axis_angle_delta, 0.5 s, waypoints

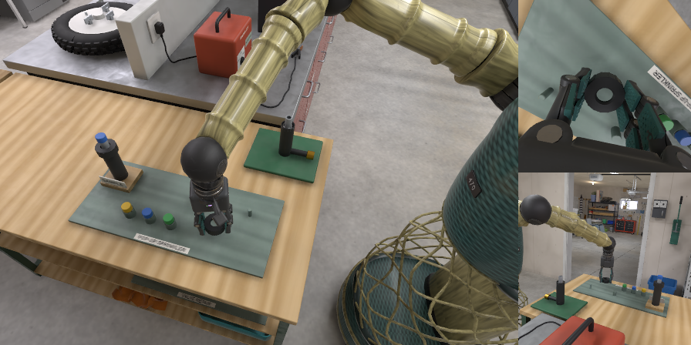R 776 100 64, 1 1 -100, 97 23 1, 49. Camera 631 469 734, 7 -63 -78, -99 -13 2

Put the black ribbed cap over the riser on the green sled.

position: -7.6 -14.8 10.4; rotation: -0.01 0.01 1.00 31.7; gripper: 4.0
